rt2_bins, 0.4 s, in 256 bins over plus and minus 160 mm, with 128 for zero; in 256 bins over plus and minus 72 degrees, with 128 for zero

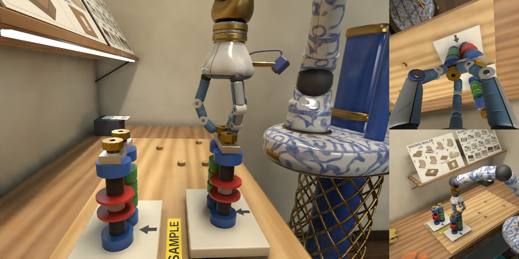R 510 222 201, 0 0 -100, 90 43 0, 27, tips 0 -22 146, 21 1 145, -12 17 145. Base. Camera 713 600 300, -35 -91 -25, -94 35 4

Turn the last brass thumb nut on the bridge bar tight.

0 128 128 135 128 128 128 204 128 128 128 128 128 128 127 128 128 128 128 128
